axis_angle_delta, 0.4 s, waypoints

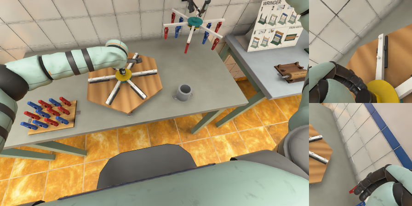R 580 -266 352, 0 0 -100, 82 57 0, 26, tips 13 20 105, 18 59 105, 3 59 105. L 562 50 123, 0 0 -100, -98 -21 0, 26, tips 13 -21 104, 18 -59 105, 4 -61 105. Base. Camera 109 -15 587, 46 -10 -88, -19 -98 2

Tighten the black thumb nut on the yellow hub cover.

right position: 0.0 0.0 0.0; rotation: -0.19 -0.23 0.95 0.6; gripper: 2.5; thumb: 0.0 0.0 0.0; index: 0.0 0.0 0.0; middle: 0.0 0.0 0.0
left position: 0.0 0.0 -0.1; rotation: 0.07 0.01 -1.00 3.5; gripper: 0.9; thumb: 0.2 -2.2 -0.7; index: -0.1 1.5 -0.5; middle: 0.0 0.8 -0.2
base: 0.0 0.0 0.0
